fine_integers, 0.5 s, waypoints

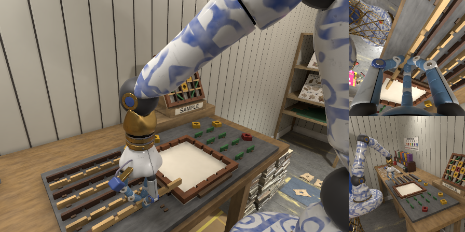R 354 253 85, -1 0 -100, 99 17 -1, 2, tips 0 -14 146, 5 4 145, -5 4 145. Base. Camera 15 383 452, 78 -48 -39, -51 -86 4
35371,25313,8462,-20191,-23956,13,212,0,-1389,14603,548,420,14480,-481,419,14499,0,0,0

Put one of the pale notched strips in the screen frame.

41423,5991,8617,-19909,-23667,718,1898,0,844,13276,-1878,-1066,12403,1972,-1194,12331,0,-1,1
